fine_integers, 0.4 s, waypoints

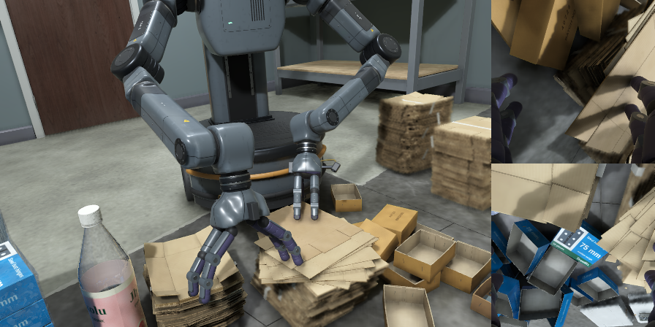R 786 -209 176, 30 -2 -95, -34 93 -13, 151, tips 22 -108 162, 22 109 162, -22 108 162, -22 -108 162. L 517 25 123, 50 -23 -84, 76 -35 55, 151, tips 22 87 176, 22 -85 176, -22 -85 176, -22 88 176. Camera 1359 -318 636, -91 20 -35, 24 97 -9
78579,-20937,17636,-5195,27977,-1077,15130,2211,-10834,16176,2211,10872,16204,-2211,10785,16239,-2211,-10785,16239,51702,2481,12310,22099,14070,4202,15130,2210,8744,17600,2211,-8543,17624,-2211,-8543,17624,-2211,8786,17634

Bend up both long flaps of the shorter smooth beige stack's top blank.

78543,-21023,17426,-5192,27935,-1252,15130,2211,-10827,16180,2211,10527,16387,-2211,10843,16199,-2211,-10845,16198,51460,2690,13264,22125,13837,4133,14627,2209,8704,17666,2211,-7897,17628,-2211,-7897,17628,-2211,8670,17630
